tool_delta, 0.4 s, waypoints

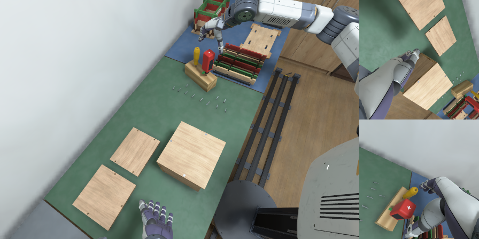R 121 509 646, 0 100 0, -69 0 72, 96, tips 15 -12 123, 21 106 124, 4 107 125, -13 107 122, -28 104 102. L -54 505 48, 34 26 90, 39 -91 12, 31, tips 56 -103 74, 27 -145 95, 4 -154 102, -18 -145 97, -40 -123 85. Base. Camera 773, -3 88 47, 100 3 0

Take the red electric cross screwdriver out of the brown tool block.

R501499528499499500475t500518501i500483501m500486500r500486500l500490505 L500500500500500500499t500500500i500500501m500501501r500500500l500499499 B500500500
